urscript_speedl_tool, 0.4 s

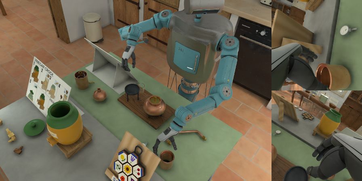R -29 903 1107, 19 96 -19, -69 -1 -72, 28, tips 15 25 124, 22 69 125, 4 68 125. L 159 1074 632, 11 91 -40, 96 0 27, 93, tips 15 7 124, 21 -101 125, 4 -101 125. Base. Camera 1184, 0 71 71, 100 0 0

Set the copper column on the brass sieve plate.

speedl(in_tool([0.000, 0.000, 0.000, 0.00, 0.00, 0.00]), a=5) # right
rq_move(180) # right
set_thumb([0.000, 0.000, 0.000]) # right
set_index([0.000, 0.000, 0.000]) # right
set_middle([0.000, 0.000, 0.000]) # right
speedl(in_tool([0.004, 0.002, 0.082, 0.00, 0.00, 0.00]), a=5) # left
rq_move(7) # left
set_thumb([0.000, 0.000, 0.000]) # left
set_index([0.000, 0.000, 0.000]) # left
set_middle([0.000, 0.000, 0.000]) # left
set_base([0.000, 0.000, 0.000])
